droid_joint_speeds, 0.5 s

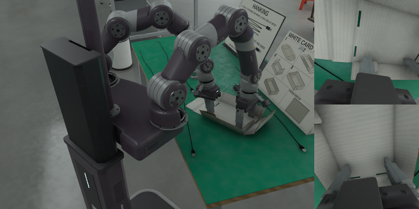R joints 11 41 20 100 0 20 -104, 435 -263 15, 0 0 -100, 100 4 0, 87. L joints -42 37 30 84 17 23 28, 375 -125 30, 2 -17 -99, 3 -98 17, 0. Torso joints 689. Base. Camera -518 -801 838, 54 62 -56, 72 -69 -7

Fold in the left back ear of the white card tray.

[0.00, 0.00, 0.00, 0.00, 0.00, 0.00, 0.00, 0.06, 0.38, 0.12, -0.24, -0.31, -0.11, 0.42, -0.22, 0.96, 0.000, 0.000, 0.000, 0.000]
